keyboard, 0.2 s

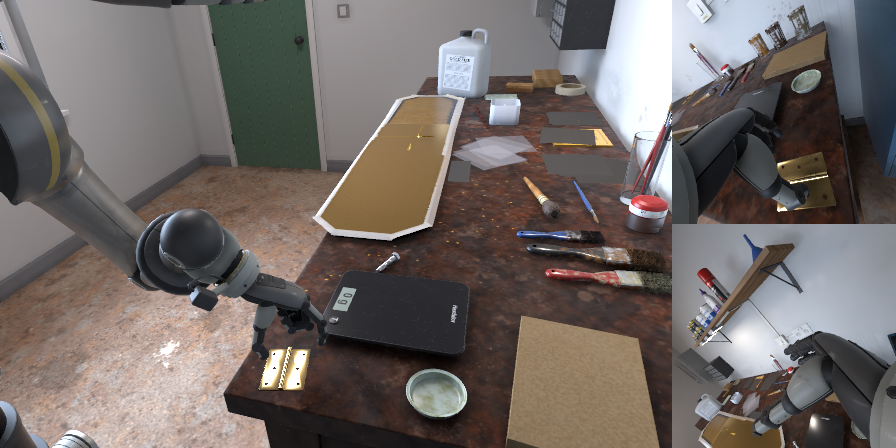R -91 -30 356, 22 16 96, 97 0 -22, 81, tips 13 -10 103, 18 89 104, 3 90 105, -11 90 102, -24 88 86. L -91 434 454, 5 99 -16, -97 1 -25, 45, tips 12 0 102, 13 -79 103, 6 -36 62, -8 -34 56, -18 -33 50. Camera 481, -4 48 88, 100 8 0

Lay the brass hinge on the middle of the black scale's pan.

L> a4 f3 w1 i3 e7 j1
